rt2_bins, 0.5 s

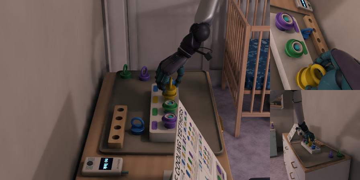R 557 23 104, 10 -16 -98, 86 50 0, 42, tips 16 19 124, 22 77 126, 4 75 126, -12 68 122, -28 70 109. Base. Camera 665 1368 839, 2 -87 -48, -100 0 -4

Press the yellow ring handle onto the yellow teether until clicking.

0 129 126 126 150 141 127 184 128 128 128 128 128 128 128 128 128 128 128 128 128 128 128 128 128 128
